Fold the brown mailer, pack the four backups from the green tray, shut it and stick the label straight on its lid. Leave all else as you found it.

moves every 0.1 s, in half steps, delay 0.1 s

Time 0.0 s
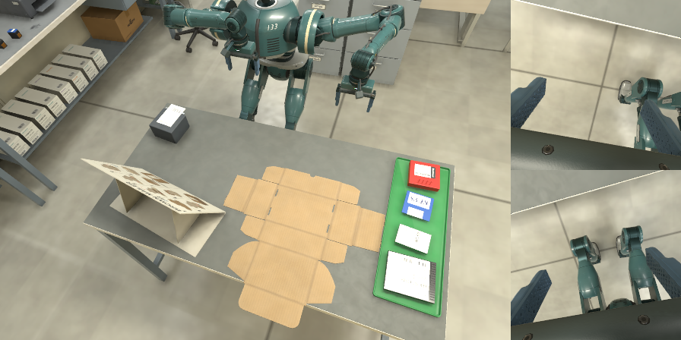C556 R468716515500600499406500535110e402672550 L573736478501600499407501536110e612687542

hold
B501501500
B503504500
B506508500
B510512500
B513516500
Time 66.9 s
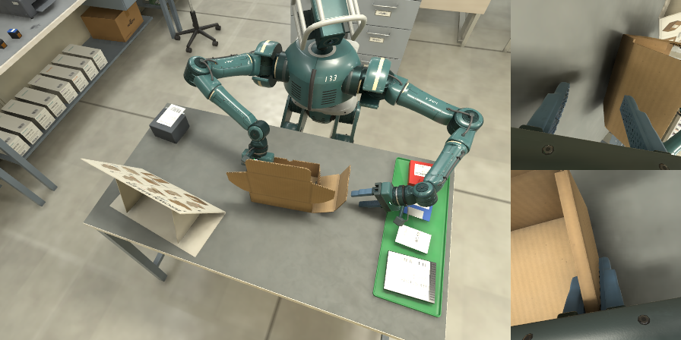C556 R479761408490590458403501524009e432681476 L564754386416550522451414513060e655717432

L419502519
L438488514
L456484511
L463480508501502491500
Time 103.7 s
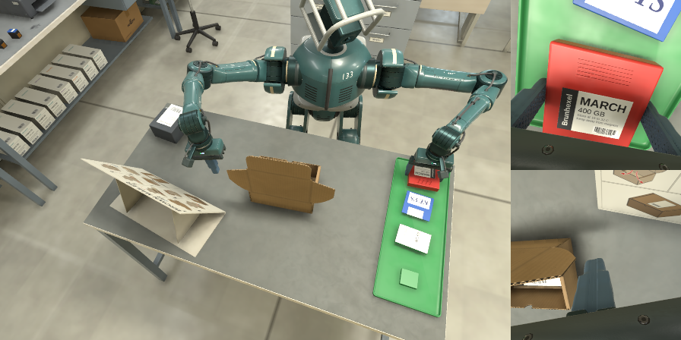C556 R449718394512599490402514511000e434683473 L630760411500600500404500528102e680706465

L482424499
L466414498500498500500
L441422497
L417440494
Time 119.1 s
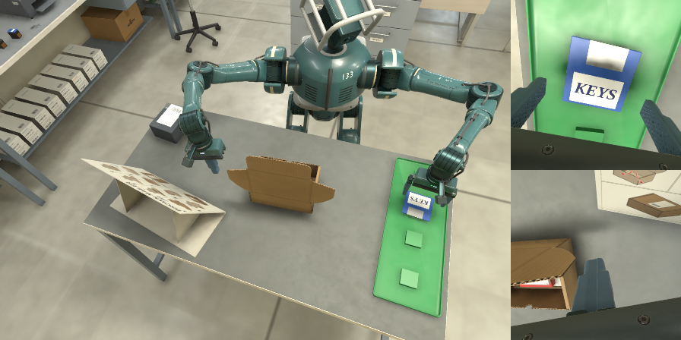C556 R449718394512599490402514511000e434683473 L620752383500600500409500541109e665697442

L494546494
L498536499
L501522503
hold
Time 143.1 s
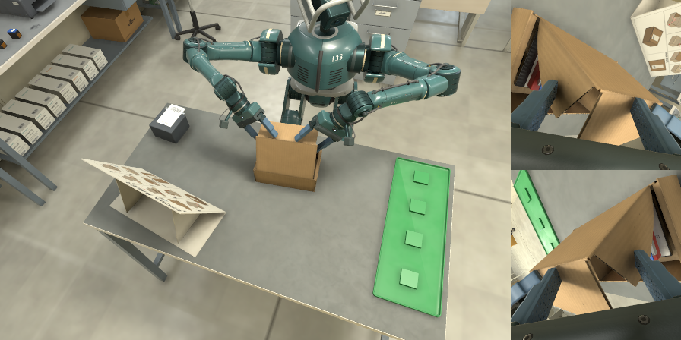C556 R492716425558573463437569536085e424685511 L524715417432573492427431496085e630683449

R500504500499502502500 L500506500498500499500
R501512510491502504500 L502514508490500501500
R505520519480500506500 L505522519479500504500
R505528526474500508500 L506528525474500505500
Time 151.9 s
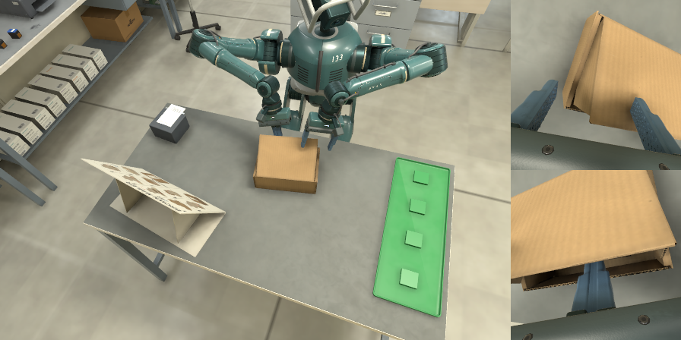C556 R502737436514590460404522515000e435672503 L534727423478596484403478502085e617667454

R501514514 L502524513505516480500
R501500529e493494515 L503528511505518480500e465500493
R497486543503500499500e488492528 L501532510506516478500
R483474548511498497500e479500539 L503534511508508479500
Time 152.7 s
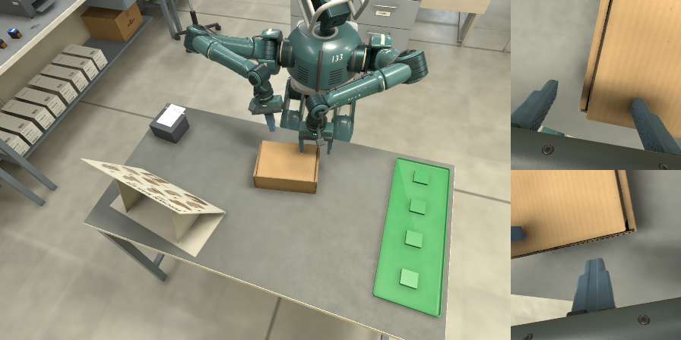C556 R495732450517594471404522515000e429674513 L534739428504600496401504515085e602669451

R460478508514496497500 L501526503506500494500
R476488504 L501516503
hold
R500500500502500501500 L500502500
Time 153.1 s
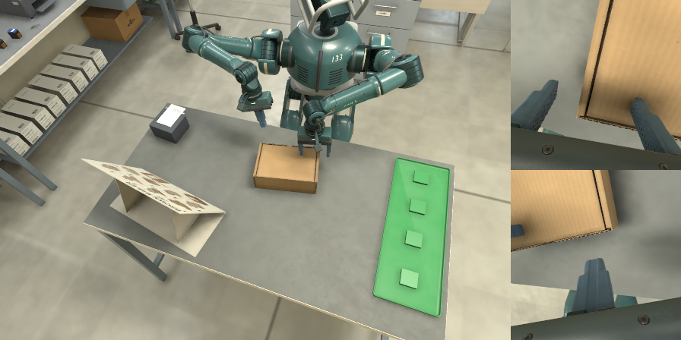C556 R488728451520596479404523515000e425677518 L534743428506600499401507515085e600672450

hold
hold
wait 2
R500500500500500500530 L500472500500500500460
R497498498 L507442500500500500460
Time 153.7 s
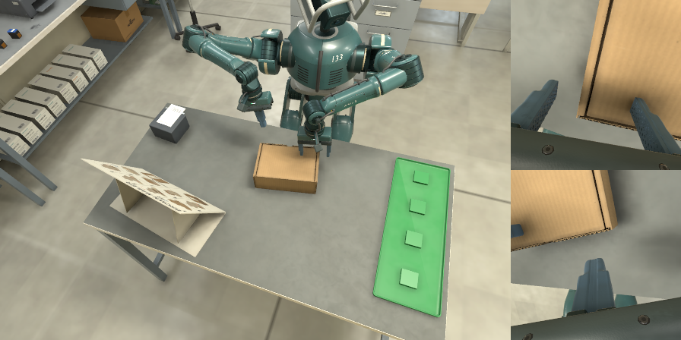C556 R488728451519596480404523515000e426677517 L534743428506600499401506515085e600672450

R485490498502500504500 L533434496500500500460
R471484494508502507500 L564446494502502501460e564476518
R462478489511502509500 L591460492501504503460e590482522
R455472489512502512500 L608474491501502503460e605496524
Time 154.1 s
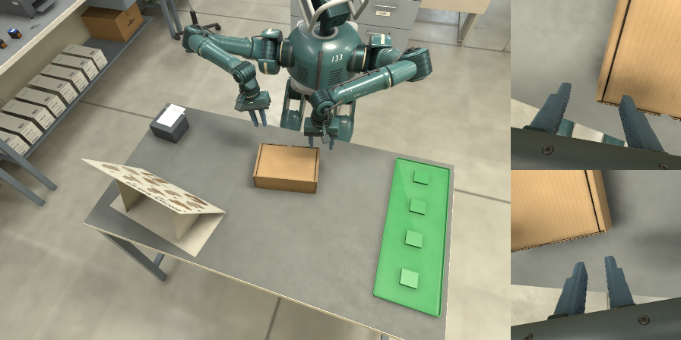C556 R484726450517597482403520516026e426676517 L542731427506600499402506516052e608667453

R451470489513502513500 L615480492501502503460e608506526
R452472487513502513500 L615480492501502503466e605512531
R452472487513502513500 L613480491501502503500e598518536
R453474488513502513500 L607482492502504504500e589524538
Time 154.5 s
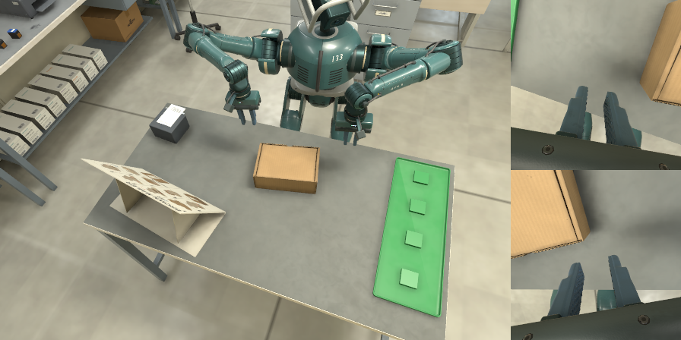C556 R474720447508599491402509519030e428673515 L566726426503600499402503518016e631668459

R461478491511500509500 L587484494e569522532
R473484495508500507500 L563488496500502500500e546516525
R485492498 L534494497
hold
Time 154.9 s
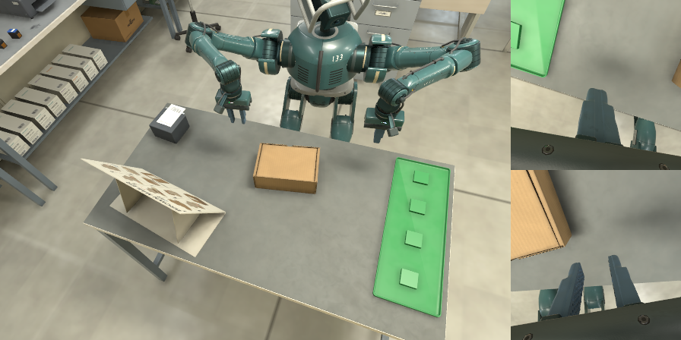C556 R465715445501600500402501520030e431671512 L585722425500600500402500521000e647673466

hold
hold
B500500499
B499497493
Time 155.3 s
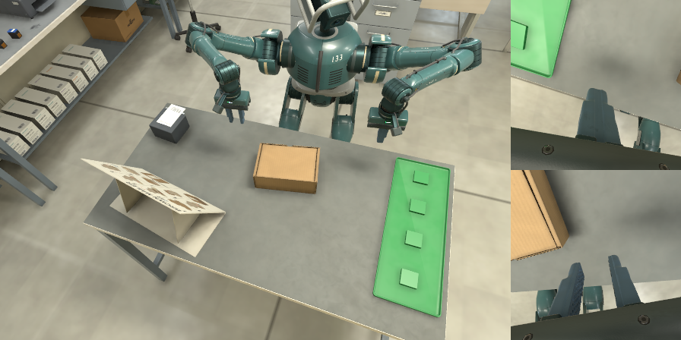C556 R465714445500600500402500520030e431671512 L587722425500600500402500521000e648673466

B497490480
R497502501 B494483465
L496498502500500500500 B492477453
B490473443
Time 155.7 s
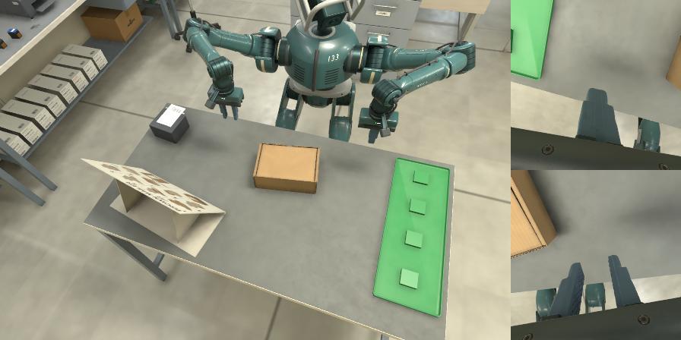C556 R456715452500600500403500526030e426671521 L577722425500600500404500527000e640673463

B488470436
B487468432
B487468432
B487469435
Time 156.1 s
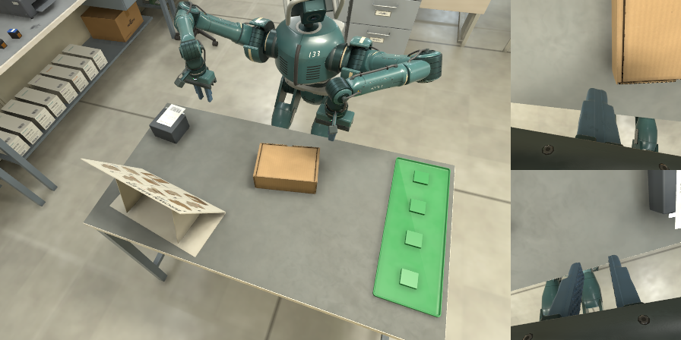C556 R429715480500600500410500544030e414671553 L542722430500600500410500545000e612673455

B488472440
B490476449
B493482460
B496488473
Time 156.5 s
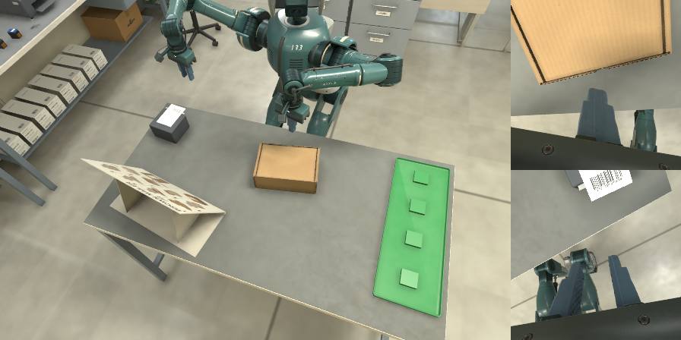C556 R409715512500600500420500560030e407671587 L511722442500600500420500560000e584673453

B498494487
hold
hold
hold
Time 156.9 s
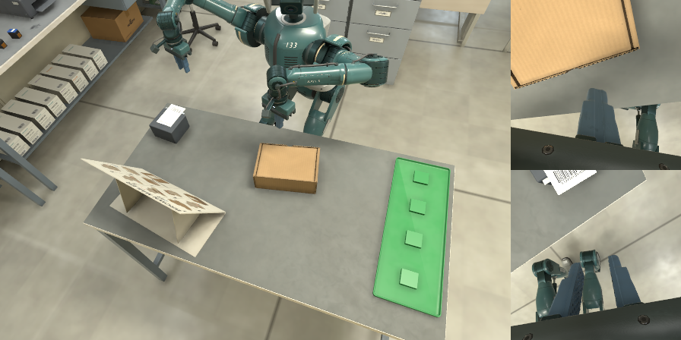C556 R405715521500600500423500564030e407671596 L503722446500600500423500564000e576673453

hold
hold
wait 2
R501500498
R508502495498502496500
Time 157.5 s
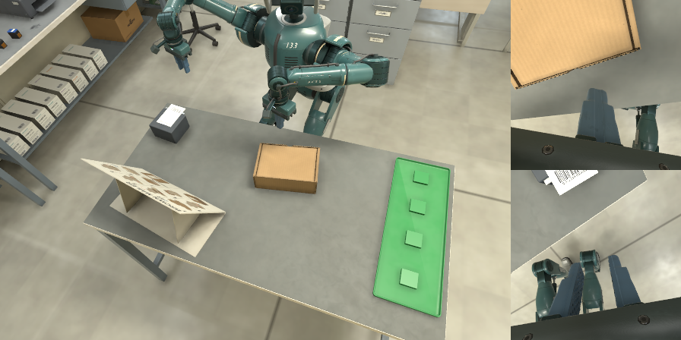C556 R405715521500600500423500564030e407671595 L503722445500600500423500564000e577673453

R517504487492504490500
R526506481487508487500
R535506472484512481500e497506510
R545504464479514473500e497508510
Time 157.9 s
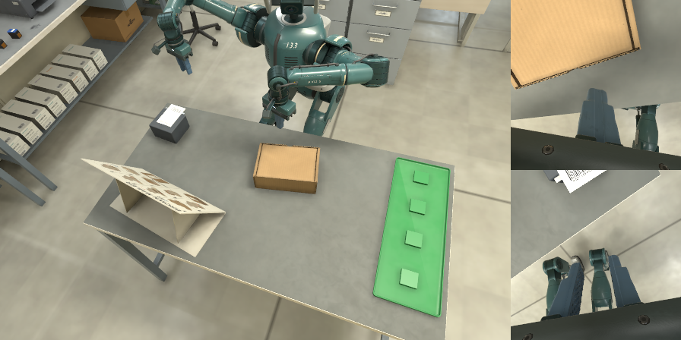C556 R408715518506600494426508566030e406672596 L503722445500600500423500564000e577673453

R554500460476518467500e493514512
R564492457474524461500e492518514
R568482453474528454500e491518515
R570470449475532445500e490522517
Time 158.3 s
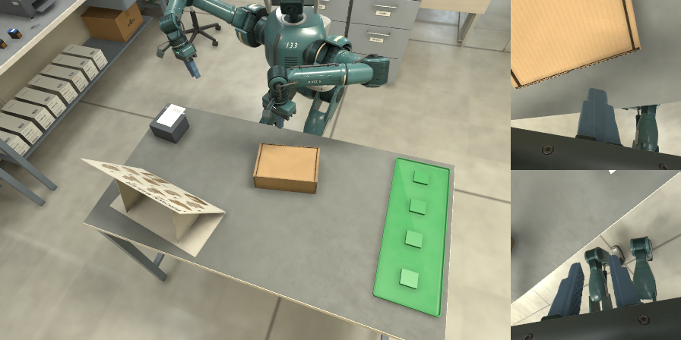C556 R420715510527593475441537572030e405675598 L503722445500600500423500564000e577673453

R569454448474538438500e490524520
R562442451477542430500e491526523
R551430454481544423500e491526523
R536420456487546417500
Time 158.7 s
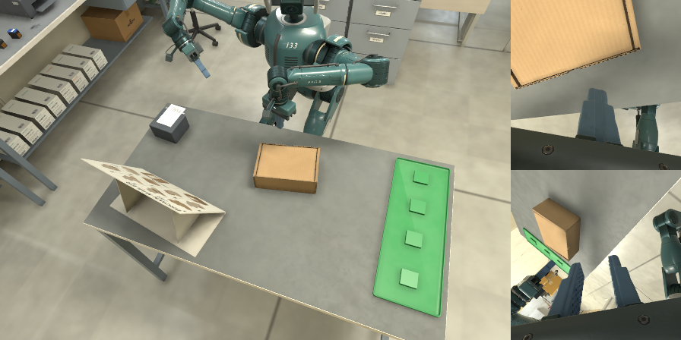C556 R435706498554566448487567573030e403679602 L503722445500600500423500564000e577673453

R517414461493548411500
R495414466496550406500
R474422473501550402500
R452434478505548398500
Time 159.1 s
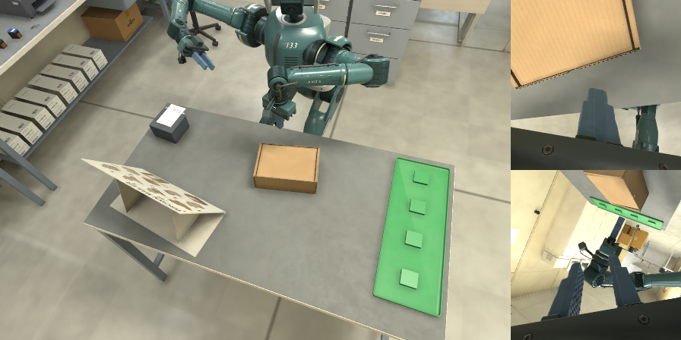C556 R440688490559523423557557560030e401686607 L503722445500600500423500564000e577673453

R435450484508548397500
R423470493512546400500
R416494500513544401500
R414516507516544404500
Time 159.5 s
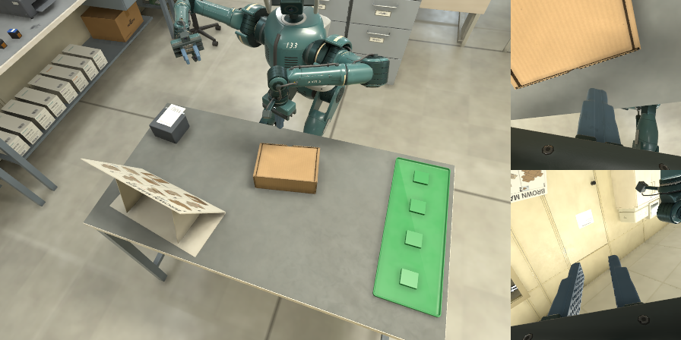C556 R426677486531492405594491532030e401692612 L503722445500600500423500564000e577673453

R416536515517542410500e502526524
R424552522517540414500e501528522
R434568528518538420500e504522521
R447570533518538427500
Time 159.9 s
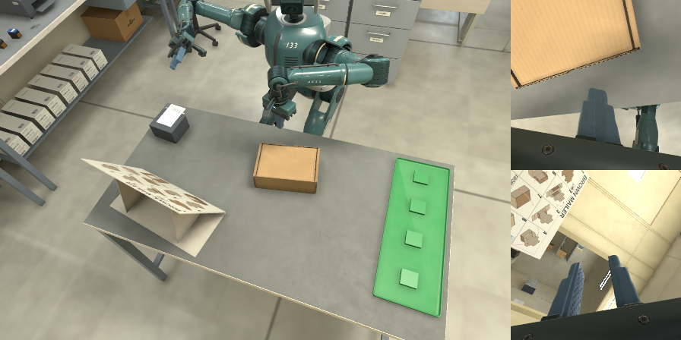C556 R408685489493496400569427498030e401697618 L503722445500600500423500564000e577673453

R457574537519536434500
R467574539517532440500
R477570538517528449500
R485562536516524458500
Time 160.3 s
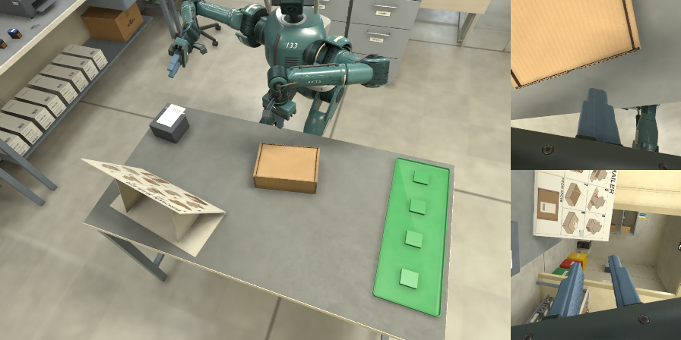C556 R398701498469519407520405474030e402700622 L503722445500600500423500564000e577673453

R492552533515520464500
R497542528512518472500
R499532521509514482500
R500520512504508489500
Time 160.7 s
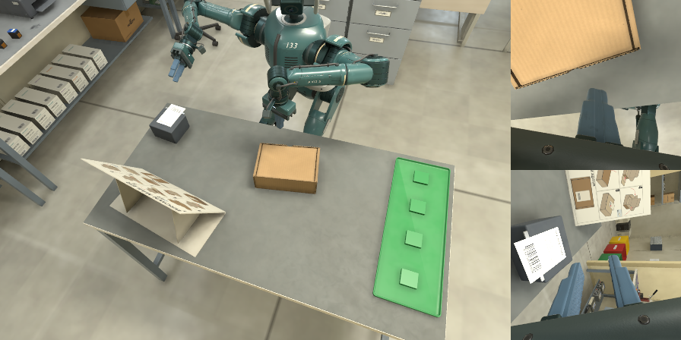C556 R396713505462538416488408464030e403702625 L503722445500600500423500564000e577673453

R500508504503502495500
R499502502
R500500500
hold
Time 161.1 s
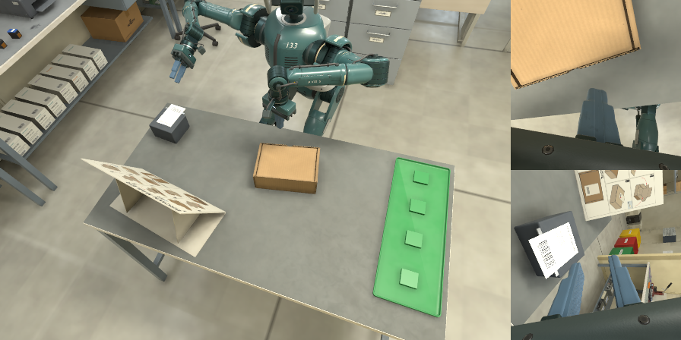C556 R396715507462542418482409462030e403703625 L503722445500600500423500564000e577673453

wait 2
R496526500491502504500
R493554500483502509500
R492568502479502511500
R495572501477502512500
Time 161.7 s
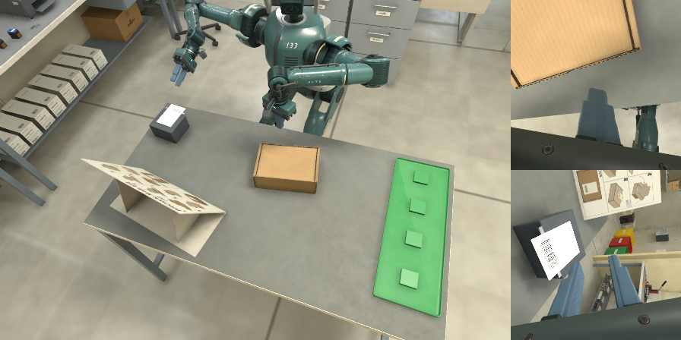C556 R395721507460536416485407468030e404706627 L503722445500600500423500564000e577673453

R497572501477500512500
R495572501478500513500e499536497 Le498500499
R492566498478502513500e494534487
R491562492479502511500e488530477
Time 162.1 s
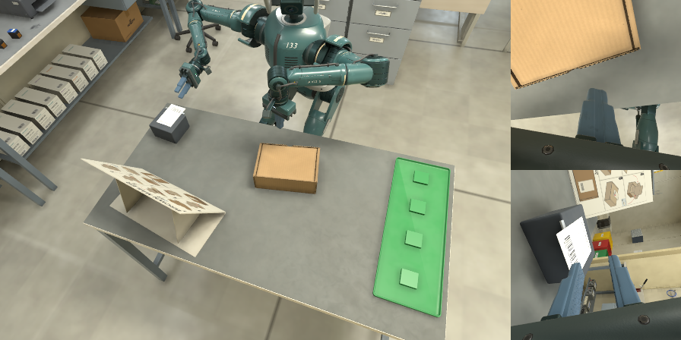C556 R394737507457517411493401485030e404713628 L503722445500600500423500564000e577673453

R490542482482500510500
R486524473487500506500
R486510468493500503500
R487502471
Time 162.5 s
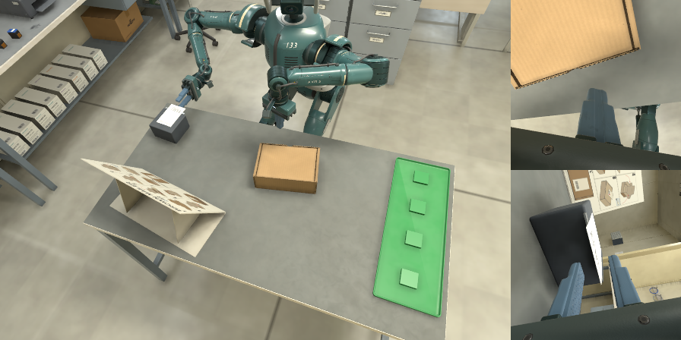C556 R392746503456501410499400499030e401719622 L503722445500600500423500564000e577673453

R491498483
R497498493500500500500
hold
hold
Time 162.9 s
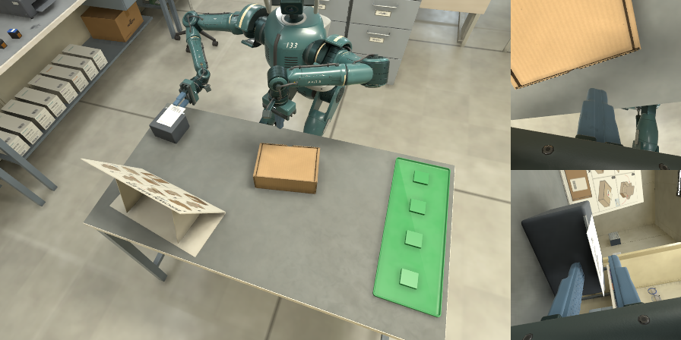C556 R390746499456500410500400500030e400720618 L503722445500600500423500564000e577673453

hold
hold
hold
R499502502
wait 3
R500500500500500500470
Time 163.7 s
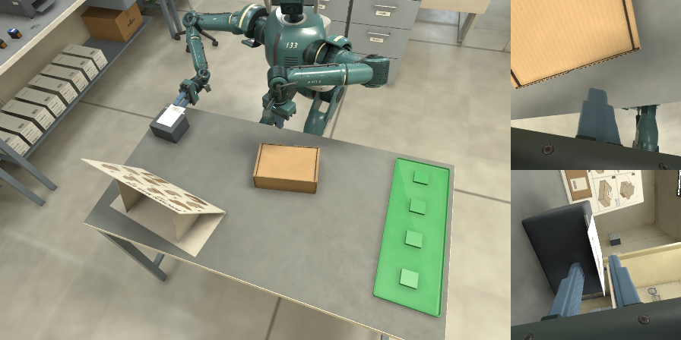C556 R390747499456500410500400500030e400720618 L503722445500600500423500564000e577673453

hold
hold
hold
hold
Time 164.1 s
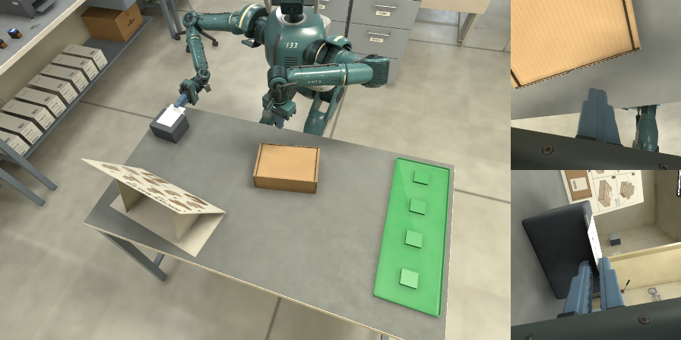C556 R390747499456500410500400500005e400720618 L503722445500600500423500564000e577673453

hold
hold
hold
R500490500
R500476500
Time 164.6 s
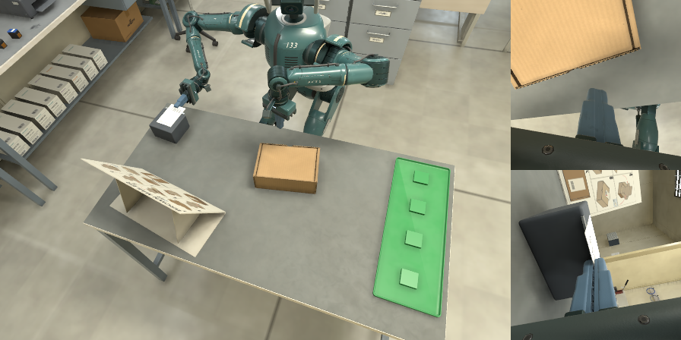C556 R390746499456499410500400501000e400720618 L503722445500600500423500564000e577673453

R502462501500500500500
R502460501
R500452500
R504446498 L493500500
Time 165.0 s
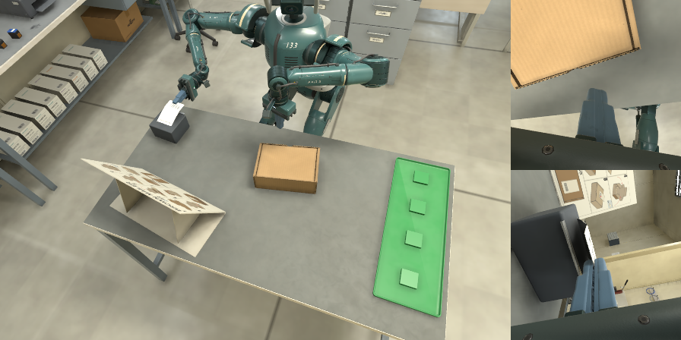C556 R390739499456500410500400500000e400718620 L503722445500600500423500564000e577673453

R511450493500502500500 L469502505500500504500
R523464486 L439504508499498506500
R533482480501504498500 L414504511498496508500
R540496477504506498500 L398504513497496512500e424484503
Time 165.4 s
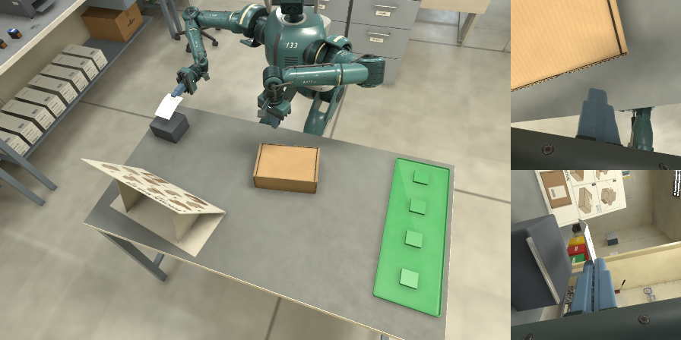C556 R393729498455500411500400500000e400715619 L496723446498600499423499564000e571672453

R541500475504506498500e485494447 L394504513496498514500e420486508
R542500476504506498500 L394504513497498512500e418492509
R541500475504506498500 L391504514497496512500
R541500475504506498500 L391504514496496514500
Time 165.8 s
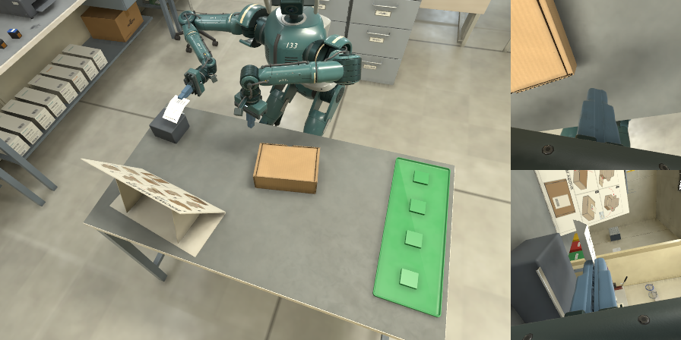C556 R402728493451504413498400497000e397714608 L474723449490599497422493562000e553670454

R542500476503506499500 L391504514496496514500
R542500476503506499500 L391504514496496514500e417508525
R541500475502506497500 L392504512496496514500e417510529
R541498475502506497500 L394504513497496512500e418518532
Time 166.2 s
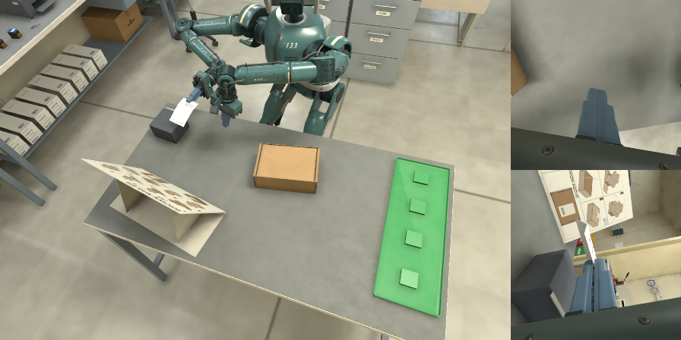C556 R411728487447507416497400494000e395715594 L449724452481598495421488559000e534671458

R541500475504506498500 L394504513497496512500e414524537
R540500477503506499500 L397504512496496514500e419528542
R535500481503504499500 L414502511497498512500
R524500487503502499500 L439500508498498508500
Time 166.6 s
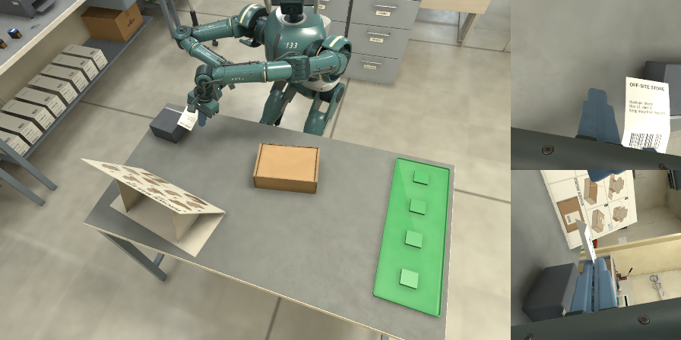C556 R420728482443509418495400493000e396715578 L426725454472596492420482557000e515676466

R513500494 L467500504
R504500498 L488500500
L499498497499500502500
hold
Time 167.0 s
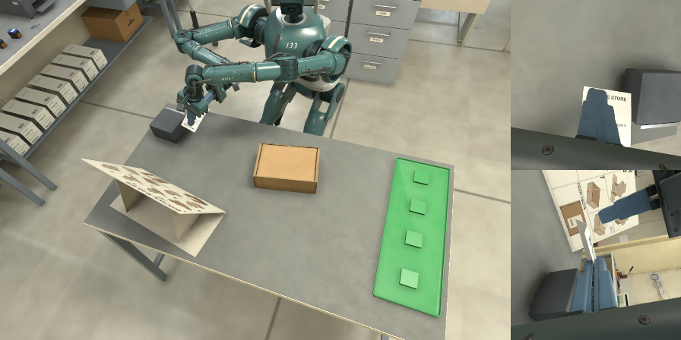C556 R423728480442510419494401491000e397715573 L418725456469595491420480557000e508680471

L500500500
B500501501
B500504507
B499510519
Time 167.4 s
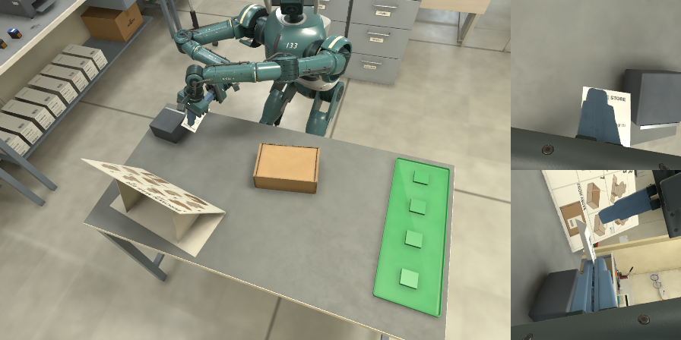C556 R423728480442510419494401491000e397715573 L418725455469595491420479557000e508680470

B497516533
B496522545
B495527555
B495531561
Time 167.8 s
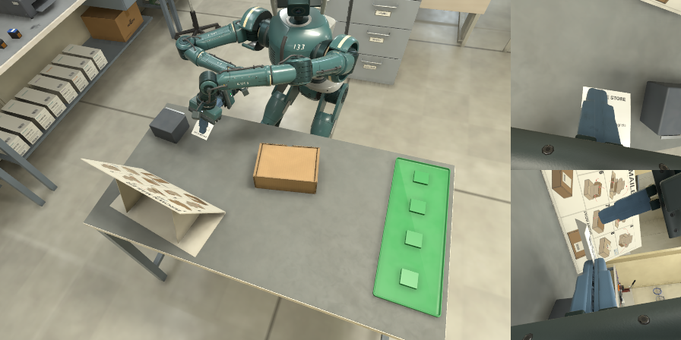C556 R437728468450510414495401491000e403715558 L434725443470595488415480549000e523680466

B494533565
B494533566
B494531563
B495528558
